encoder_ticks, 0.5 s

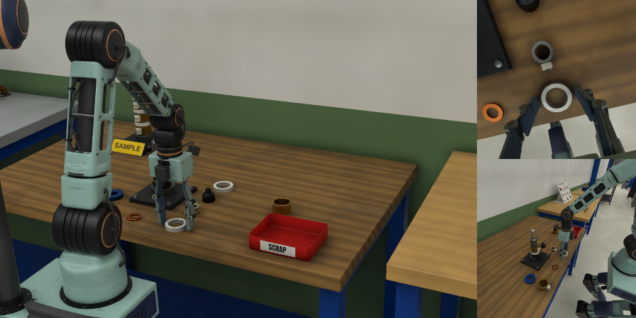R joints -7 13 -2 125 0 43 6, 402 32 23, 0 0 -100, -2 -100 0, 73. Torso joints 218. Base. Camera -905 -821 818, 82 42 -38, 44 -90 -4
1970,2190,2026,3467,2053,2536,2116,73,218,0,0,2048

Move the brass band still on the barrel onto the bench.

1964,2115,2029,3392,2049,2685,2129,67,218,0,0,2048
